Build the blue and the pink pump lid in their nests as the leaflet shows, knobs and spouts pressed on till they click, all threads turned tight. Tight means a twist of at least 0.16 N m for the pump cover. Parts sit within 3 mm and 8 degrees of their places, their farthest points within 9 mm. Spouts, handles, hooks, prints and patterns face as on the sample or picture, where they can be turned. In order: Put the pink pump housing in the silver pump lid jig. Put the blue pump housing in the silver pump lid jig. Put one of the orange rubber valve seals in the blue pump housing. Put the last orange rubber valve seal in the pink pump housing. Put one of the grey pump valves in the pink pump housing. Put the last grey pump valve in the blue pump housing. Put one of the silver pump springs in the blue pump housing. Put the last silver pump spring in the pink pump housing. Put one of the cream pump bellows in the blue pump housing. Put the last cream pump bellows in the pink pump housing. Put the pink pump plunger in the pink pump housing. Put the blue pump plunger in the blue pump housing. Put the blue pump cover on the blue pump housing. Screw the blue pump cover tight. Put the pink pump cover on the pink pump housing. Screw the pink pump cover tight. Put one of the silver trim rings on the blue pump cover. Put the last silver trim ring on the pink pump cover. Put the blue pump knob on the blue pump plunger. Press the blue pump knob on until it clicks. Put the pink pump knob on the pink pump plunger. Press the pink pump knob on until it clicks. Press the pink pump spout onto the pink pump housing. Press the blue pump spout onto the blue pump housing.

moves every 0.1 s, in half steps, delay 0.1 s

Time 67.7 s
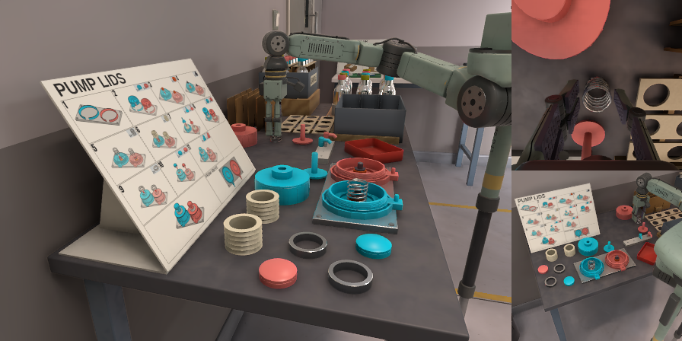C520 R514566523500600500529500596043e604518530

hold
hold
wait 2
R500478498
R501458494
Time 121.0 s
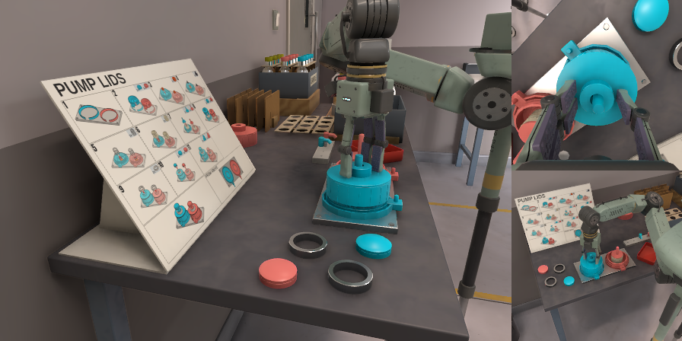C520 R546553404500600500423500436054e555510492

R500500500500384500500e502496502
R500500500500384500500e500500500
R500500500500386500500e502496500
R500500500500386500500e498506498
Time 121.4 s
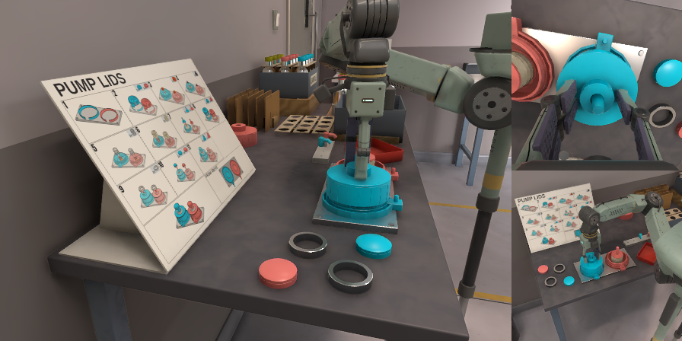C520 R546553404500600500495500400054e555510492

R500500500500382500500e500500500
R500500500500392500500e498504500
R500500500500404500500e494514499
R500500500500432500500
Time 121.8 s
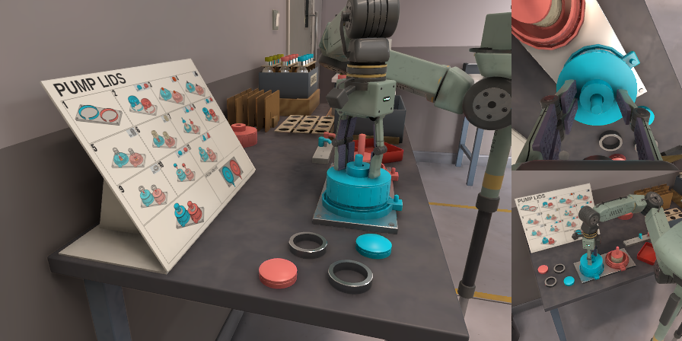C520 R546553404500600500569500427054e555510492

R500500500500466500500
hold
hold
R500500500500502500485
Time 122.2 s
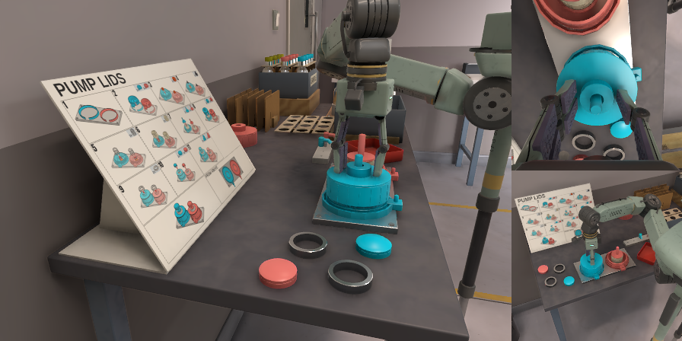C520 R546553404500600500588500452054e553514491

hold
hold
hold
hold
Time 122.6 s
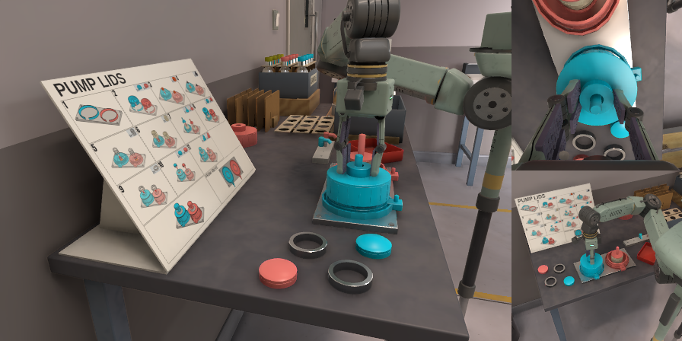C520 R546553404500600500587500451043e553514491

hold
R500500500500516500500
R500500500500546500500e511476505
R500500500500578500500
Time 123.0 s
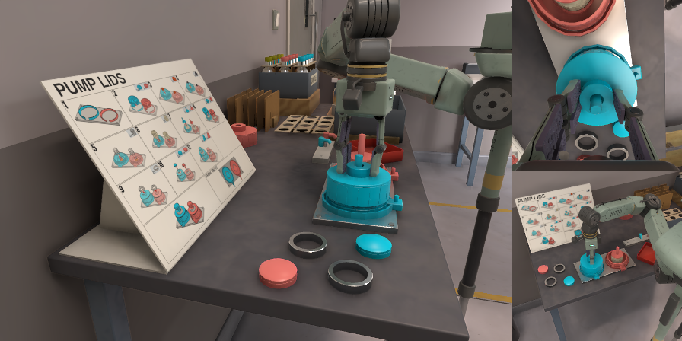C520 R546553404500600500583500444042e554513491

R500500500500600500500e521454506
R500502500500614500500
R500502500500616500500e524450504
R500500500500616500500e512476503
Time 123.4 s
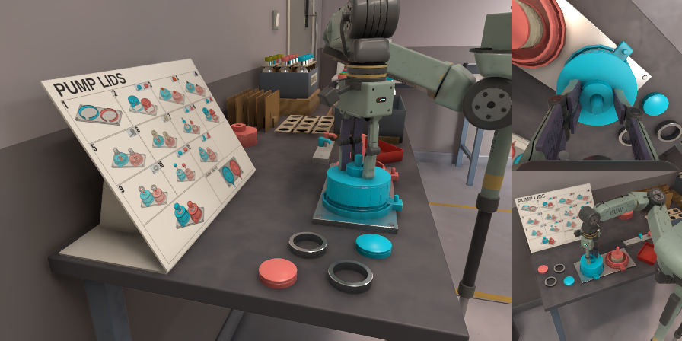C520 R546553404500600500526500403042e557505493

R500500500500616500500e504492502
R500502500500616500500e498502500
R500502500500616500500e496506500
R500502500500618500500
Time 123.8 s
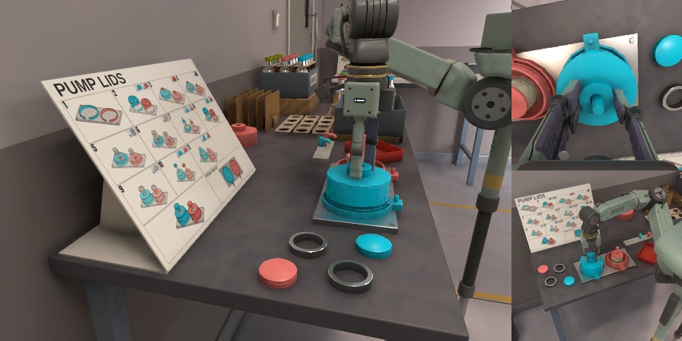C520 R546554404500600500446500416042e559501493

R500502500500614500500e502498500
R500502500500616500500e502498500
R500502500500616500500e498506500
R500502500500616500500e498504500
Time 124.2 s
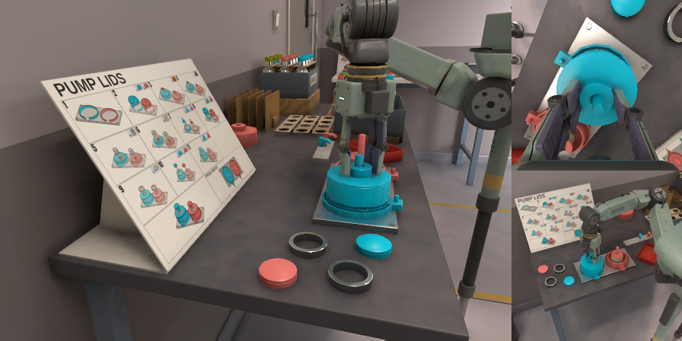C520 R546554404500600500402500482042e559501493

R500502500500618500500e498504498
R500502500500618500500e496506498
R500502500500618500500e500500500
R500502500500618500500e498504498
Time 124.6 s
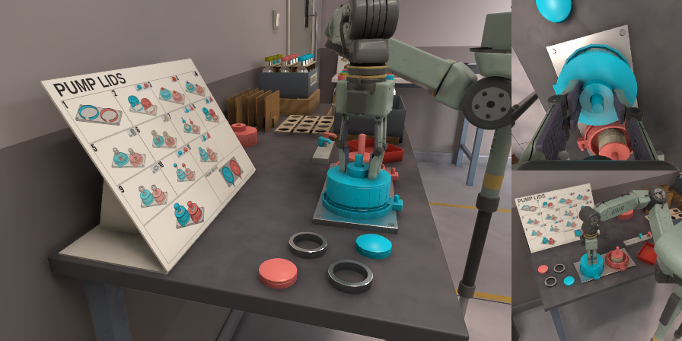C520 R546554404500600500421500561042e559501493

R500502500500616500500
R500502500500618500500e500500498
R500502500500616500500e498504498
R500502498500616500500e498504498
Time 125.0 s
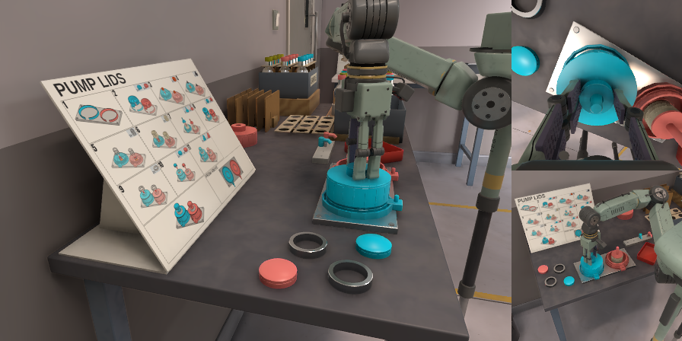C520 R546554404500600500492500600042e560501493

R500502500500616500500e498504498
R500502500500616500500e500500500
R500502500500616500500e498502498
R500500500500610500500
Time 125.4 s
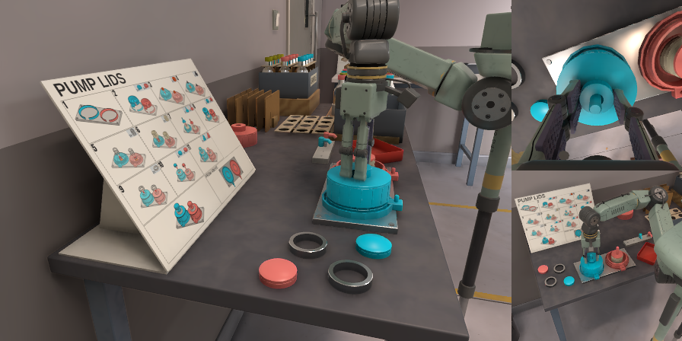C520 R546554404500600500567500574042e559501493

R500500500500596500500
R500500500500568500500
R500500498500534500500
hold
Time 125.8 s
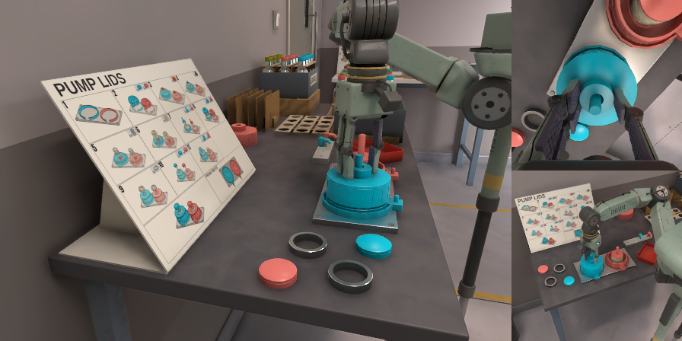C520 R546554404500600500597500523042e561497493

hold
hold
R500500500500500500511
hold
hold
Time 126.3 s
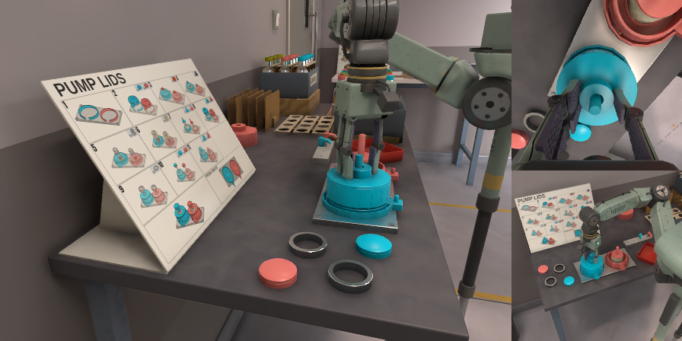C520 R546554404500600500597500522043e561497493

hold
hold
hold
R500500500500482500500
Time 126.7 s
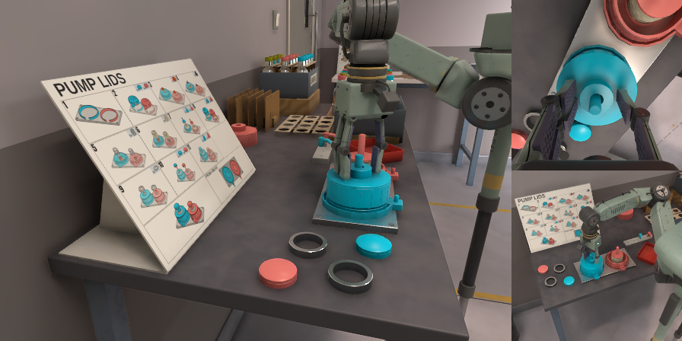C520 R546554404500600500597500522053e561497493

R500500500500452500500
R500500500500422500500
R500500500500400500500
R500502500500390500500
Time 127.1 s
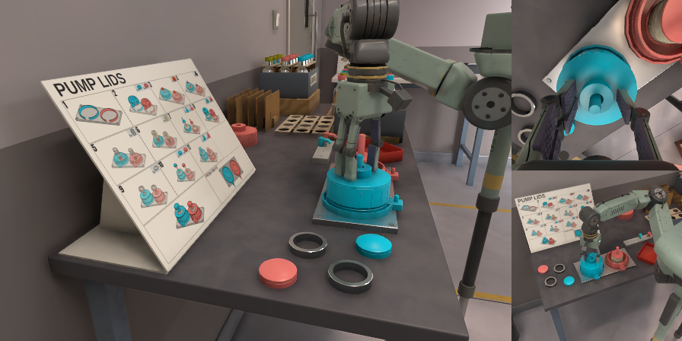C520 R546554404500600500581500558053e559501493

R500502500500384500500e477550494
R500502500502380500500e489520495
R500500500502384500500e496506496
R500498500500384500500e500500500
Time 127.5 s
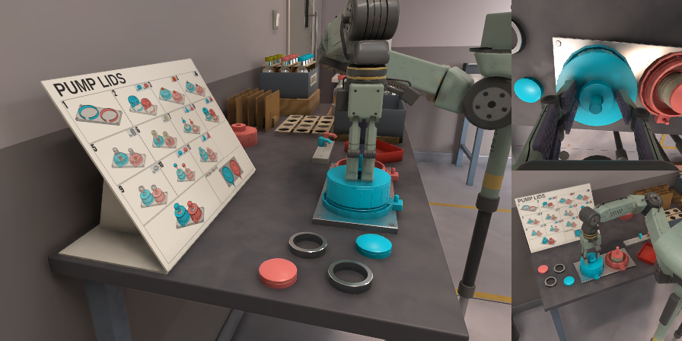C520 R546554404500600500512500599053e555510492

R500500500500384500500e500500500
R500500500500384500500e504490502
R500500500500384500500e498504496
R500500500500384500500e500498500
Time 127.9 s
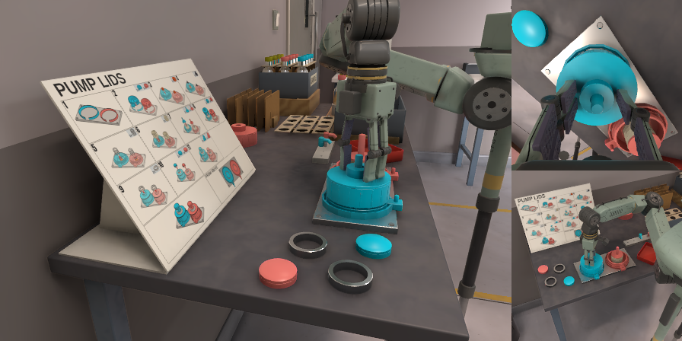C520 R546554404500600500435500576054e555510492

R500500500500384500500e498504498
R500500500500384500500e502496500
R500500500500382500500e502496500
R500500500500382500500e502494502
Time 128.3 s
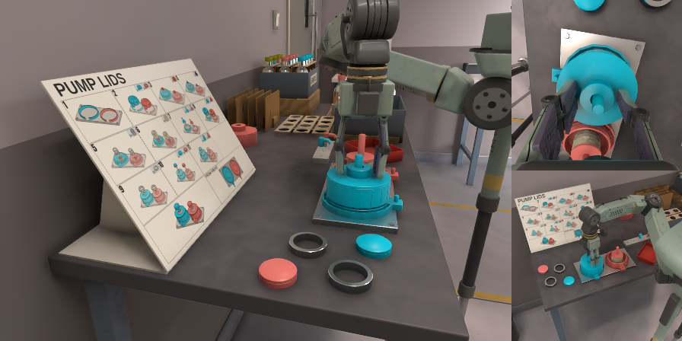C520 R546554404500600500400500505053e555511492

R500500500500382500500e500500500
R500500500500382500500e500500500
R500500500500382500500e498504500
R500500500500382500500e498504498
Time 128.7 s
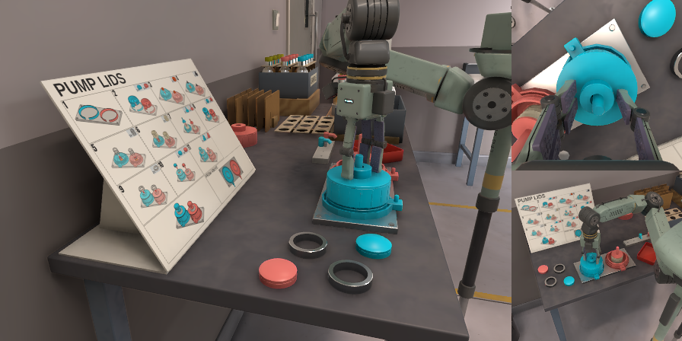C520 R546554404500600500430500429053e555510492

R500500500500384500500e500502502
R500500500500384500500e500502500
R500500500500382500500e504490502
R500500500500382500500e500500500
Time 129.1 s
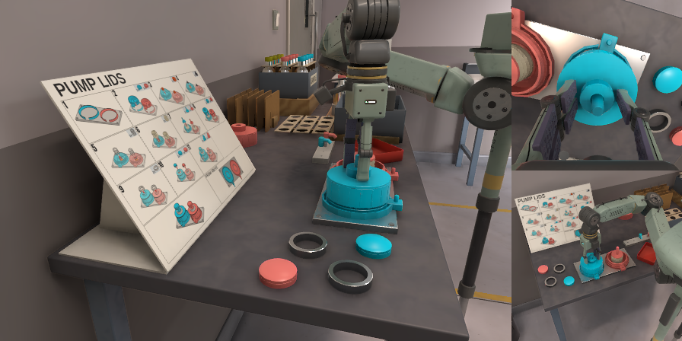C520 R546554404500600500505500400054e555511492

R500500500500384500500e502496502
R500500500500392500500e498506500
R500500500500406500500e494514497
R500500500500434500500
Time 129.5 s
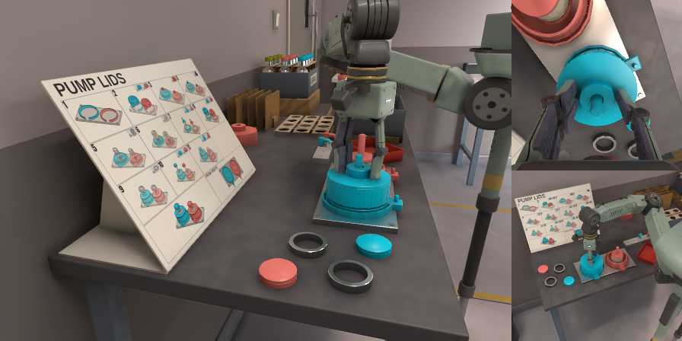C520 R546554404500600500575500433054e555510492

R500500500500466500500
R500500500
hold
R500500500500500500485
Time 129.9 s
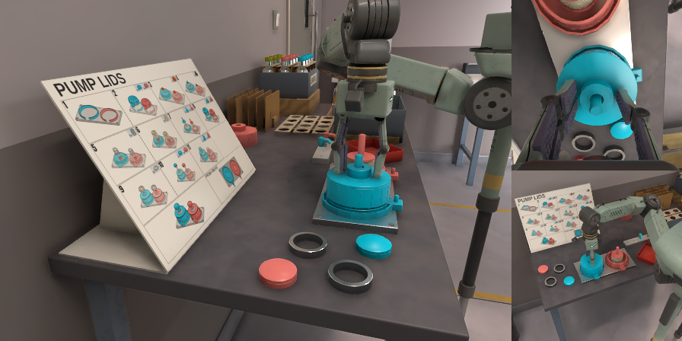C520 R546554404500600500588500452054e554513492

hold
R500500500
hold
hold
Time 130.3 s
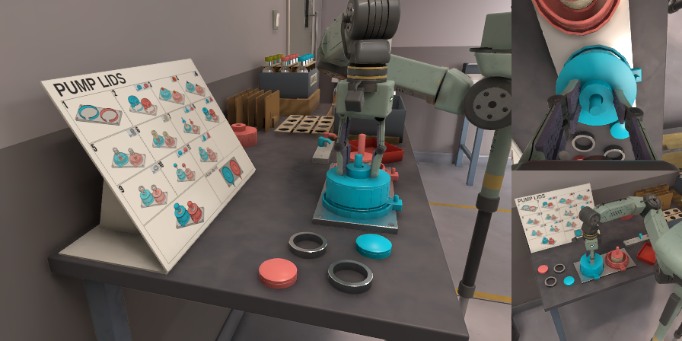C520 R546554404500600500588500452043e554513492

hold
R500500500500518500500
R500500500500548500500e508478503
R500502500500578500500
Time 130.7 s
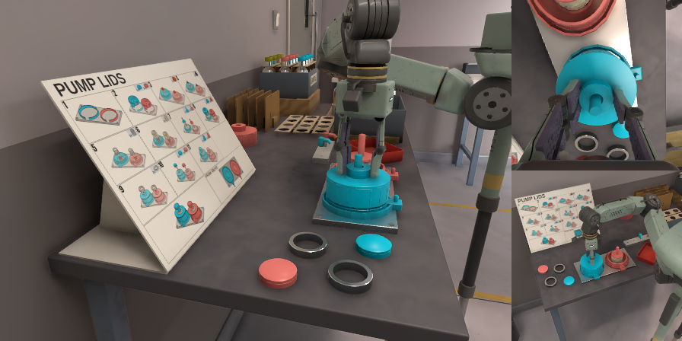C520 R546554404500600500583500445042e554513492

R500502500500602500500e521454506
R500502500500612500500e525446506
R500502500500618500500
R500502500500618500500e510478501
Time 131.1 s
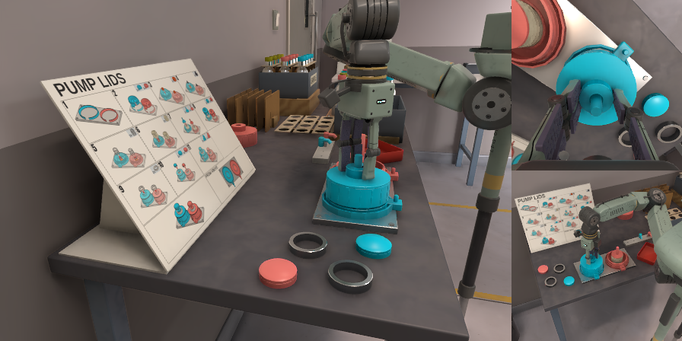C520 R546554404500600500526500403042e557504493

R500502500500616500500e502496502
R500502500500618500500e500502502
R500502500500614500500e498506502
R500502500500616500500e500502502
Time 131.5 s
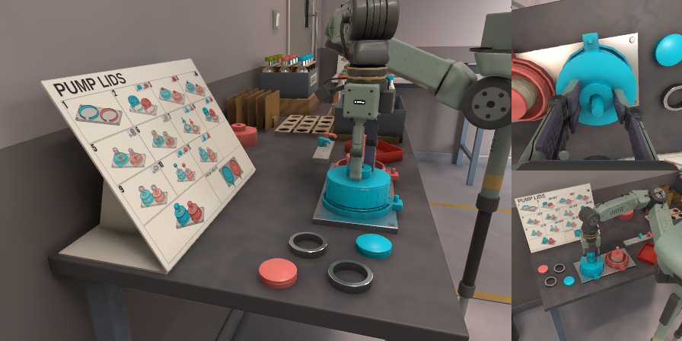C520 R546554404500600500446500416042e559501493

R500502500500616500500e498506504
R500502500500618500500e502496500
R500502500500616500500e500502502
R500502500500616500500e500502502
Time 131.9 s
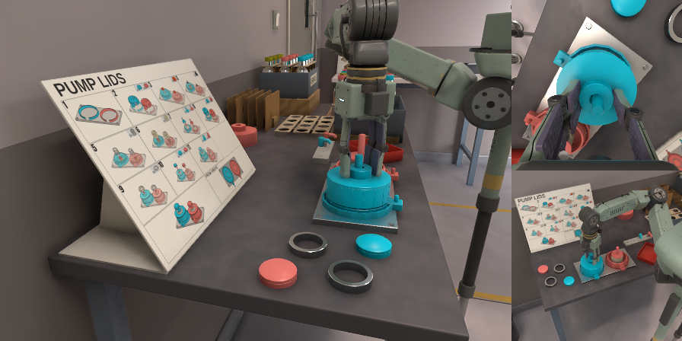C520 R546554404500600500401500483042e559501493

R500502500500614500500e500502500
R500502500500618500500e498506500
R500502500500618500500e502496500
R500502500500618500500e500500500
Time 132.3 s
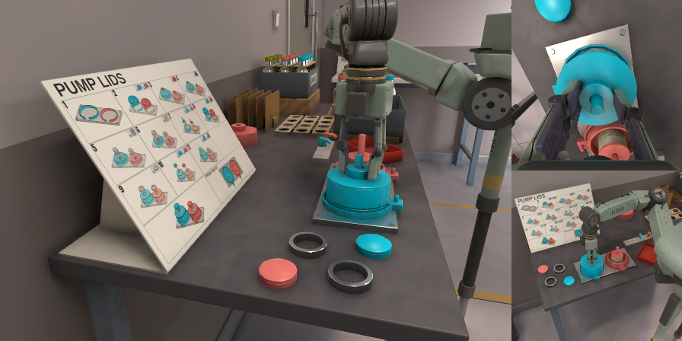C520 R546554404500600500421500561042e559502493

R500502498500616500500e502496500
R500502498500616500500e496506496
R500502498500616500500e498504500
R500502500500618500500e498504500
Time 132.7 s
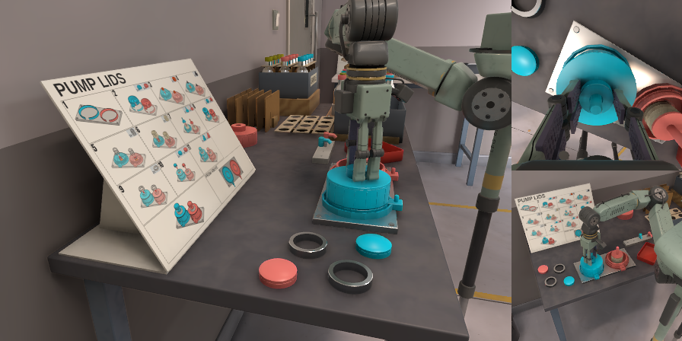C520 R546554404500600500492500600042e559501493

R500502500500614500500e496508500
R500502500500616500500e502496500
R500502500500616500500e502496498
R500502500500612500500e504492500
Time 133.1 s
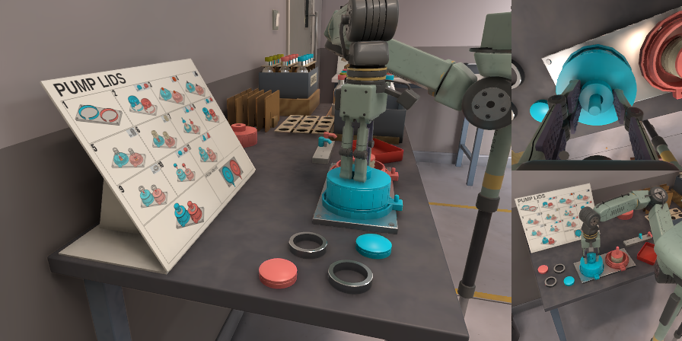C520 R546555404500600500567500574042e559502493

R500502500500596500500
R500500500500568500500
R498500500500534500500
hold
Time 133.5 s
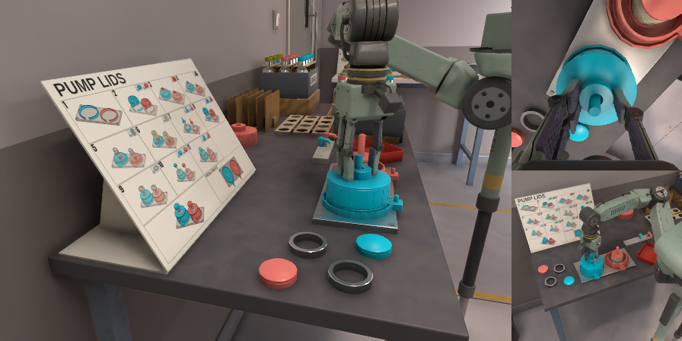C520 R546555404500600500597500523042e561498493

hold
hold
R500500500500500500511
hold
hold
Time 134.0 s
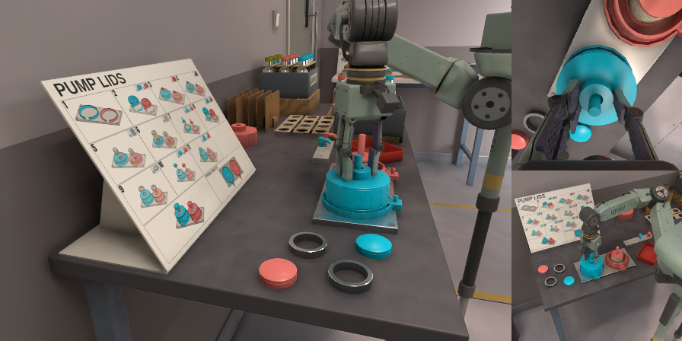C520 R546555404500600500598500522043e561498493

hold
hold
hold
R502500500500482500500
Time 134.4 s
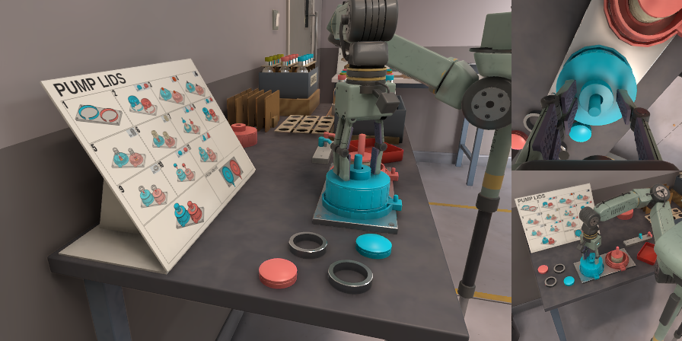C520 R546555404500600500598500522053e561498493

R502500500500452500500
R500502500500422500500
R498502500502400500500e478544496
R500500500502388500500
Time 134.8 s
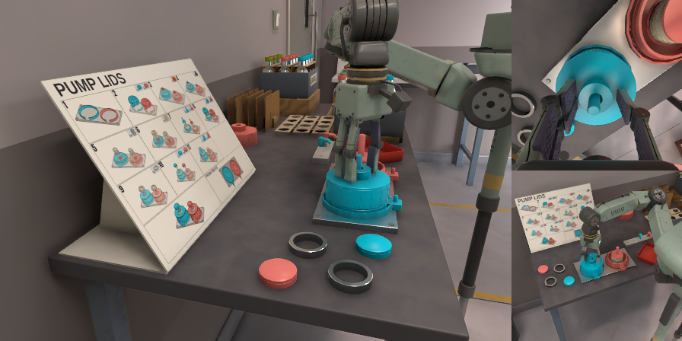C520 R546555404500600500582500558053e559503493

R500500500500384500500
R500500500500384500500e490522497
R500500500500384500500e498502498
R500500500500384500500e504488500
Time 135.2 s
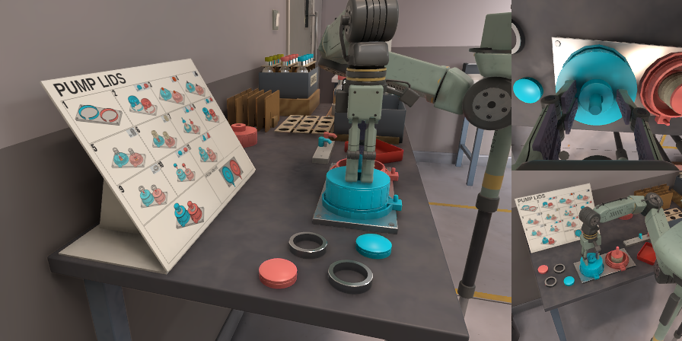C520 R546555404500600500513500599053e555511492

R500502500500384500500e500500498
R498500500500384500500e502496500
R500498500500382500500e498504498
R500500500500382500500e500498500
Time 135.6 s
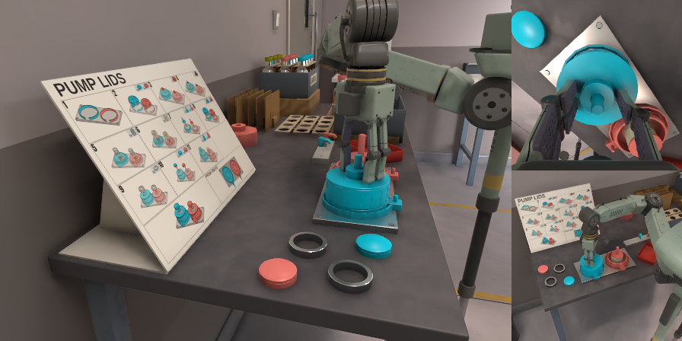C520 R546555404500600500435500576053e555511492

R500500500500384500500e496508498
R500500500500386500500e500498498
R500500500500382500500e498506500
R500500500500384500500e502496502
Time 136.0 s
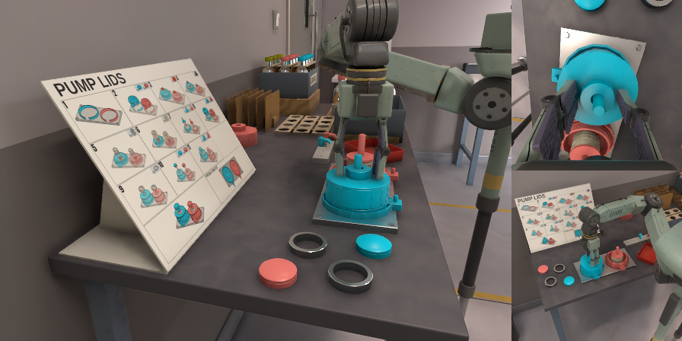C520 R546555404500600500400500505053e554511492

R500500498498382500500e504492502
R500500500500386500500e502494502
R500500500500382500500e500500500
R500500500500382500500e500500500
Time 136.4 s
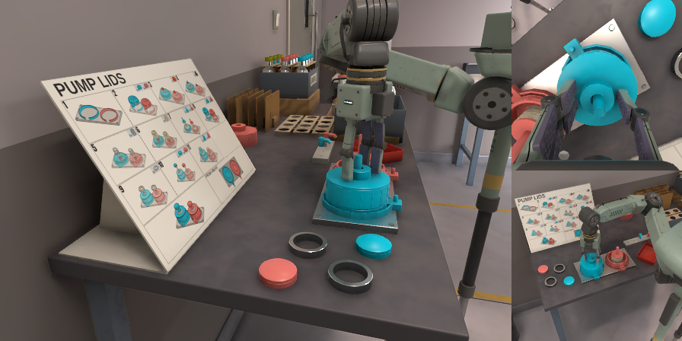C520 R546555404500600500429500429053e555510492

R500500500500382500500e500500502
R500500500500382500500e498504500
R500500500500384500500e498504500
R500500500500384500500e500500500
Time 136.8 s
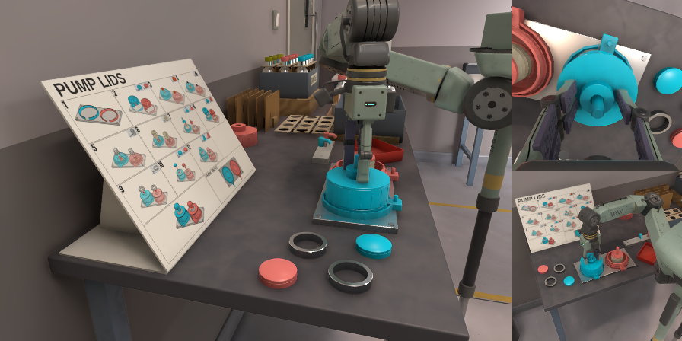C520 R546555404500600500504500400053e555511492

R500500500500382500500e500502502
R500500500500392500500e500502502
R500500500500404500500e496510500
R500500500500432500500
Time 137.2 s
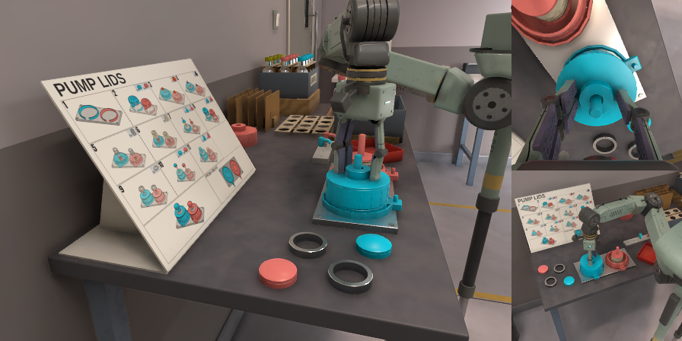C520 R546555404500600500575500434053e555511492

R500500500500468500500
R500500500
hold
R500500500500500500484
hold
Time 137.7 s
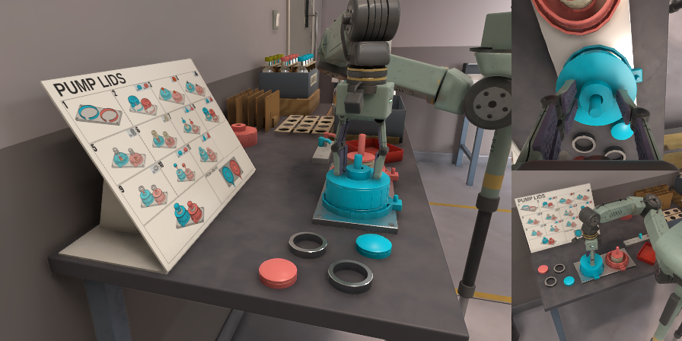C520 R546555404500600500587500451053e554514492

R500500500
hold
hold
hold
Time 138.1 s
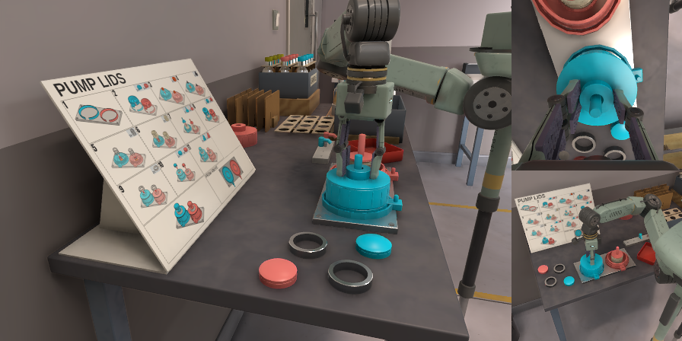C520 R546555404500600500588500452043e554514492

R500500500500518500500
R500500500500546500500e511476505
R500502500500578500500
R500502500500600500500e521454508
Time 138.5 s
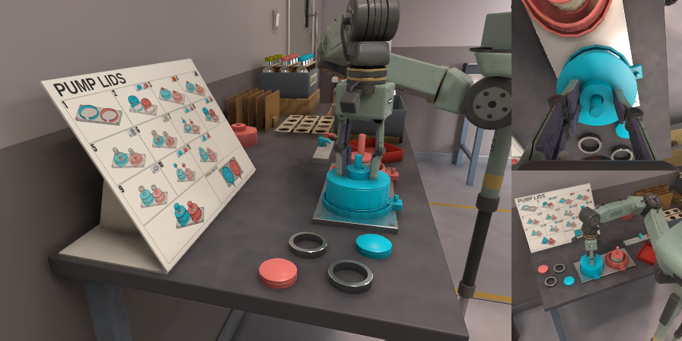C520 R546555404500600500579500439042e554512492

R500502500500610500500
R500502500500614500500
R500502500500618500500e510480501
R500502500500618500500e504492502
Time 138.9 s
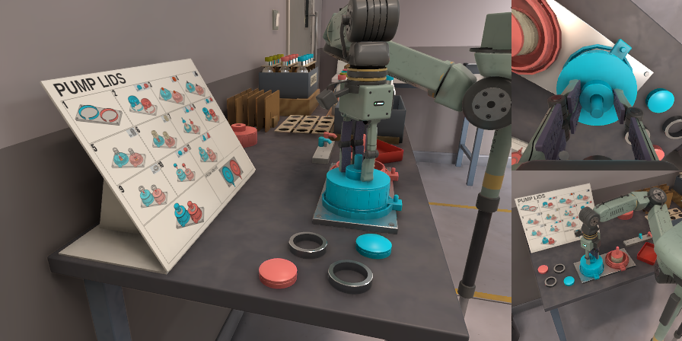C520 R546555404500600500517500401042e558503493

R500502500500618500500e502496502
R500502500500616500500e498506502
R500502500500616500500e500502502
R500502500500616500500e496508500
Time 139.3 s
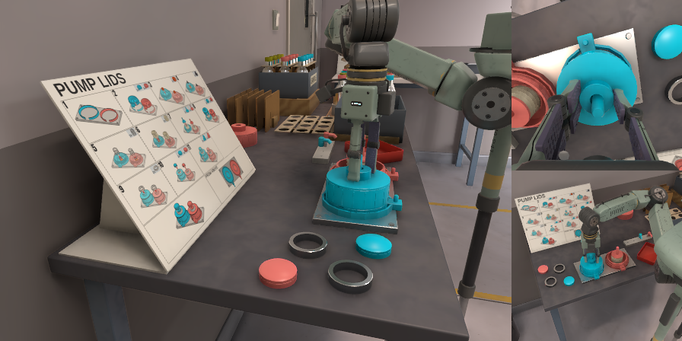C520 R546555404500600500438500422042e559502493

R500502500500610500500
R500502500500594500500e502498502
R500500500500568500500e496510500
R500500500500534500500
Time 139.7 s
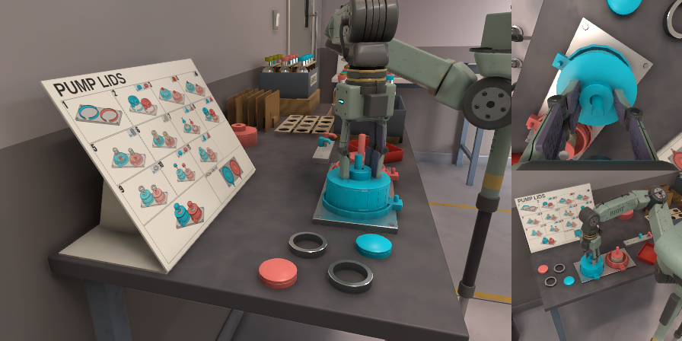C520 R546555404500600500401500485043e559501493

hold
hold
R500500500500502500514
hold
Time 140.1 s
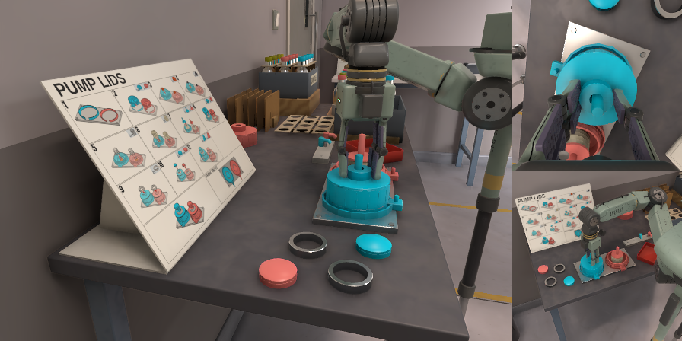C520 R546555404500600500400500499042e558503493

hold
hold
hold
hold
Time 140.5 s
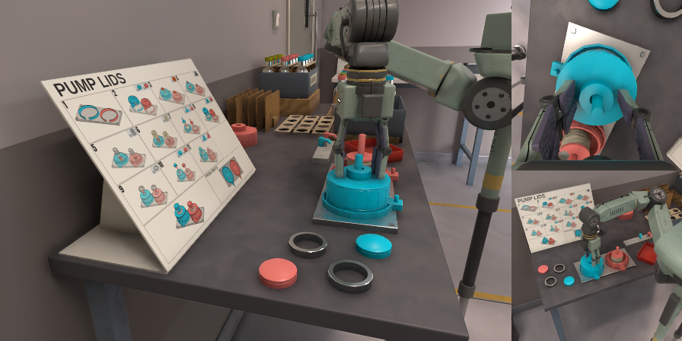C520 R546555404500600500400500499056e558503493

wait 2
R500478500
R498458504500500500506
R490450517
R481456536500498500500
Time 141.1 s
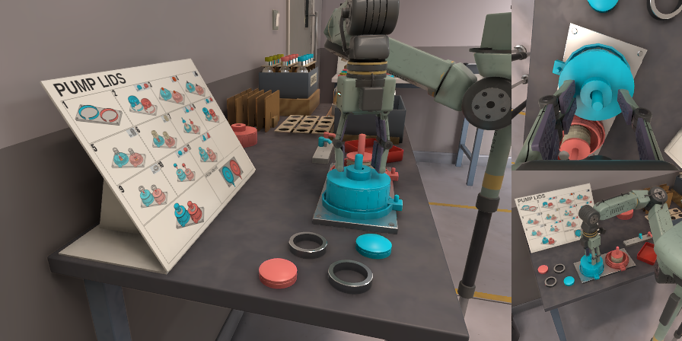C520 R546551404500600500400500500057e559501493

R469474557500496500500e526508542
R461492576500492500500e531522551
R455504591500492500500e536532557
R451508595500492500500e542530558
